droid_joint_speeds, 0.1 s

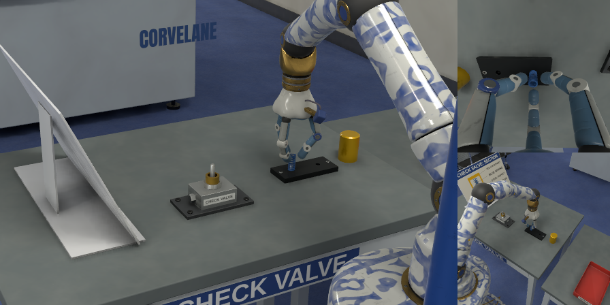R joints -7 43 -19 82 15 58 -76, 598 -52 55, 0 -1 -100, 50 87 -1, 25, tips 0 -20 146, 18 11 147, -18 10 146. Torso joints 503. Base. Camera -631 808 738, 79 -45 -42, -49 -87 3

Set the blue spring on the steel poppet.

[0.01, 0.01, 0.01, 0.02, 0.00, -0.03, -0.01, 0.88, 0.000, 0.020, 0.000, -0.021, -0.021, 0.001, 0.021, -0.011, 0.001, 0.000, 0.000, 0.000, 0.00]
